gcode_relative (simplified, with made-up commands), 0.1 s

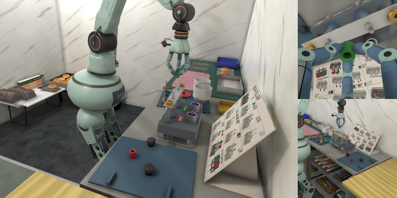R 437 -100 283, 0 -1 -100, 80 59 0, 19, tips 0 -18 146, 16 9 145, -14 8 145. Base. Camera 604 -993 543, -29 87 -41, 94 34 5

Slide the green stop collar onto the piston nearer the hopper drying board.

G91 G1 X1.3 Y13.2 Z-2.1 A-0.1 B-0.5 C0.6 S4.1
